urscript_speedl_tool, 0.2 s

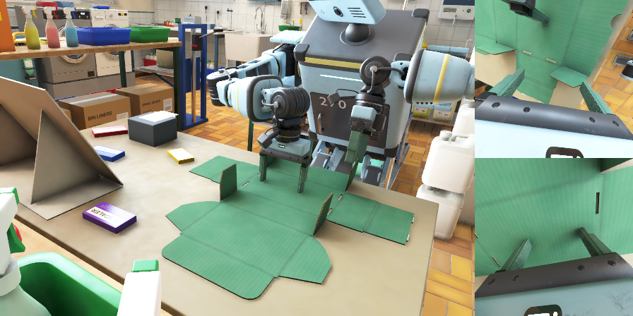R 133 401 790, 0 100 0, -85 0 52, 96. L 305 319 777, -17 95 -28, 50 33 80, 110. Base. Camera 415, 2 39 92, 100 -5 0

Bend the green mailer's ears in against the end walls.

speedl(in_tool([0.000, -0.001, 0.003, 0.00, 0.00, 0.00]), a=5) # right
rq_move(32) # right
speedl(in_tool([-0.002, -0.128, -0.025, 0.14, 0.03, 0.00]), a=5) # left
rq_move(0) # left
set_base([0.000, 0.000, 0.00])
